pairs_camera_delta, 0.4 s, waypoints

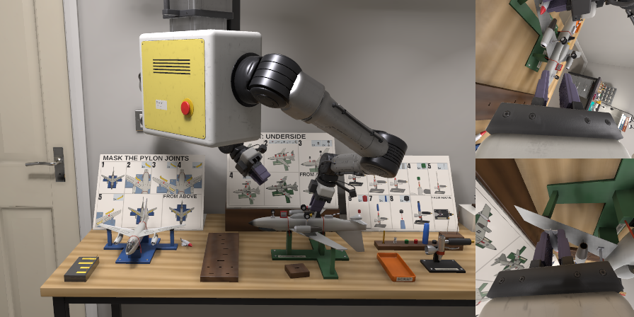R 275 167 1638, -26 85 46, -1 47 -88, 13. L 87 67 1603, 65 72 -25, 27 -52 -81, 21. Base. Camera 643, 0 -98 -21

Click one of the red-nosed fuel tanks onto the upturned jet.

R: position x=+1 y=+6 z=+2 rotation rx=+0.1 ry=+0.0 rz=+0.0 grip=-13 | L: position x=+1 y=+0 z=+0 | base forward=+0 left=+0 turn_left=-0.1
